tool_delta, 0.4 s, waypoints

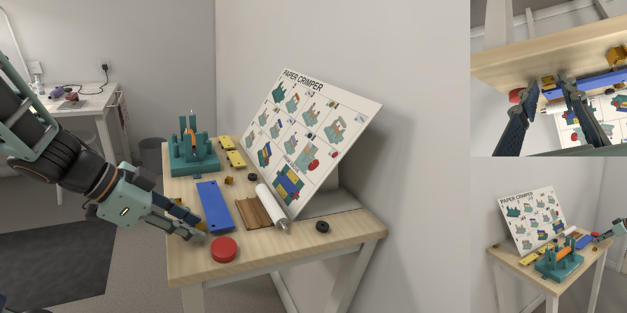R -80 375 370, 67 71 22, -31 0 95, 36. Base. Camera 399, 1 49 87, 100 -2 0

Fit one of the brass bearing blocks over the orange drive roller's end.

R500500500499500501480 B500500500
